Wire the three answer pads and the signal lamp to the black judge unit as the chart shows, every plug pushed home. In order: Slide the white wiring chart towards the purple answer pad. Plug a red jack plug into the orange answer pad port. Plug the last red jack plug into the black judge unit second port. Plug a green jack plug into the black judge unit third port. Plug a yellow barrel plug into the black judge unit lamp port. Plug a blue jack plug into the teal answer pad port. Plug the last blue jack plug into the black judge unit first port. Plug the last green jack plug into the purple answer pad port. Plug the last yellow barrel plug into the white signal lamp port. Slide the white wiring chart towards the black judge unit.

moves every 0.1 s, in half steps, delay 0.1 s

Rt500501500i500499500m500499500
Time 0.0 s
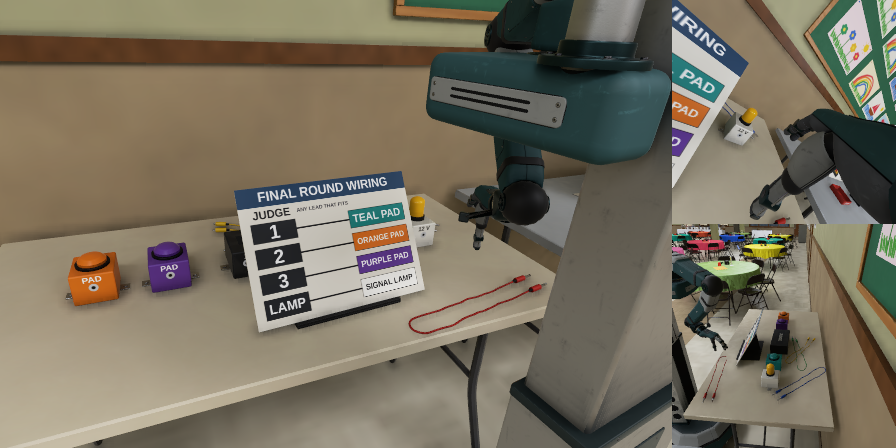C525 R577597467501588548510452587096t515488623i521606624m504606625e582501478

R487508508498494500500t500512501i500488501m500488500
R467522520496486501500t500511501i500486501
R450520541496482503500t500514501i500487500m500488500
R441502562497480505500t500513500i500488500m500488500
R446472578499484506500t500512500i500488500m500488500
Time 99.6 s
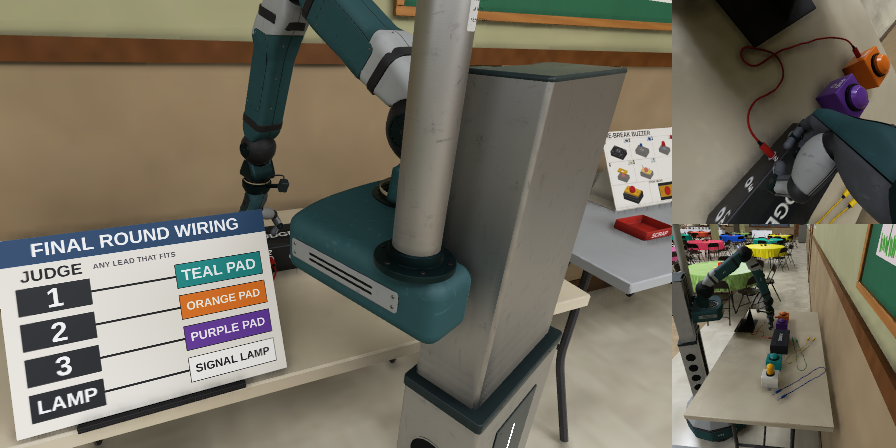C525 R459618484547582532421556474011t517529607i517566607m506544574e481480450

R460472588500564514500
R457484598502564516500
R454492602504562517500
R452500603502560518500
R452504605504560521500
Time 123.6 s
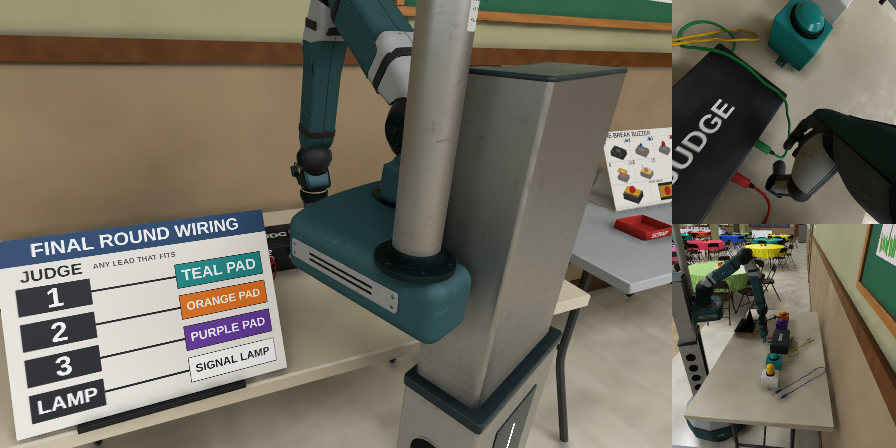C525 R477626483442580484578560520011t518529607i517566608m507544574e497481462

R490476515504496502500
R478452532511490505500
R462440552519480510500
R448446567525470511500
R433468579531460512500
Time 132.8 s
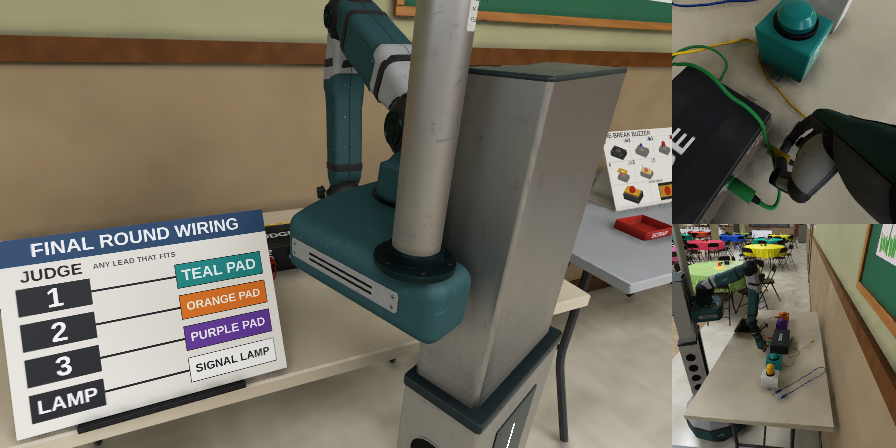C525 R489639489434575506571560536002t518534607i520557608m506545562e502495474

R499496512498502500500
R497498512
R497500510
Rt501511494i501490494m500500501
Rt502513493i502488492
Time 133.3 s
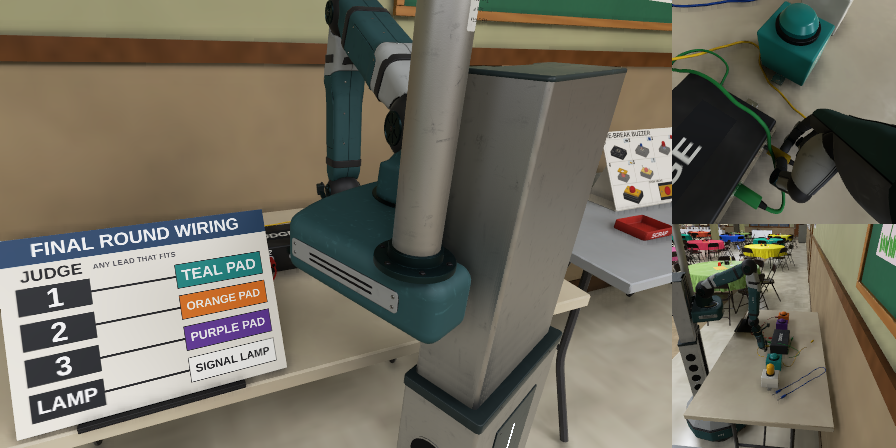C525 R488638491434575506572561533002t517535607i519557608m506545562e503494474

R498498504t502515492i502486491
Rt503517490i503484490
R498500504t503520488i504482488
R497500506i504481487
R495500508
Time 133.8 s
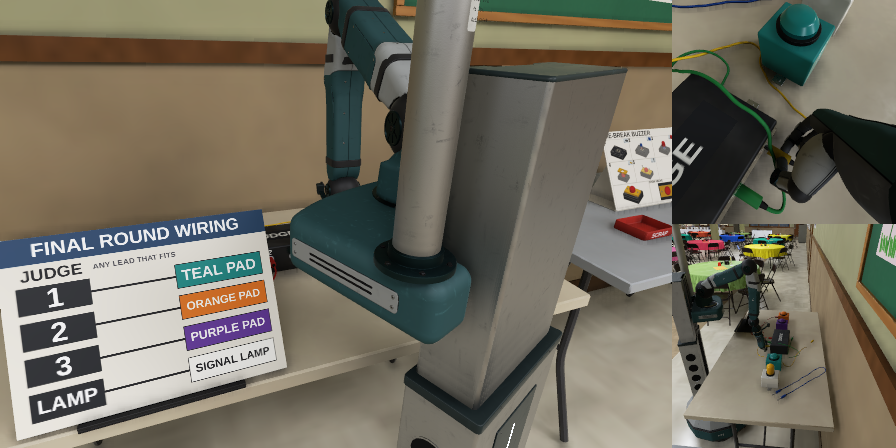C525 R488638491434575506572561534001t517535607i519557609m506545563e503494474

R495500511
R494500515t503520487
R492498519
R492498521
R492498519
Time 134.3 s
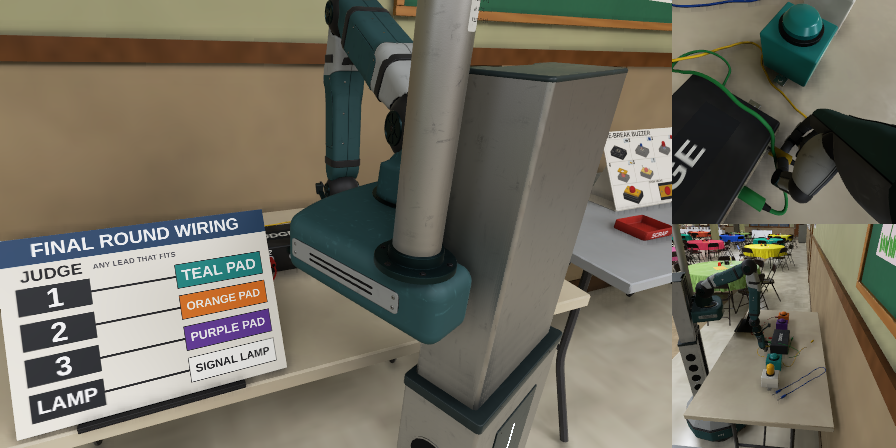C525 R488638492434575505572561533001t515536606i518557609m506545563e503494474

hold
hold
hold
hold
R494500513
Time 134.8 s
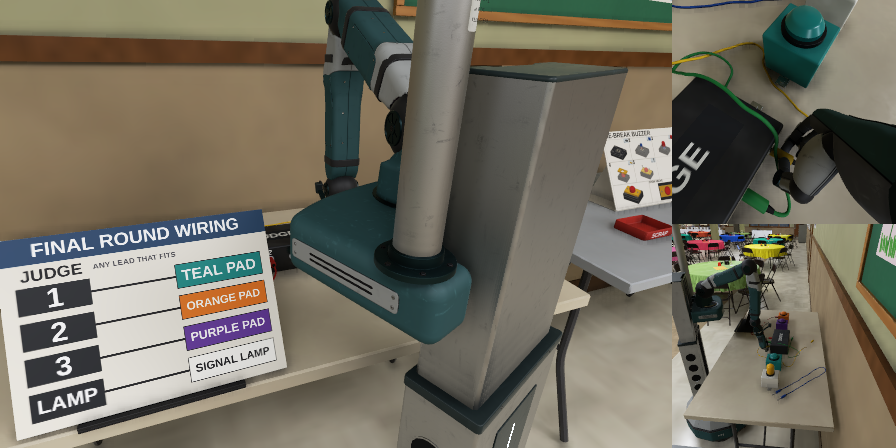C525 R487638493434575506572561533001t514536606i518558609m506545563e503494474

R492500513
R490498515
R490498517
hold
hold
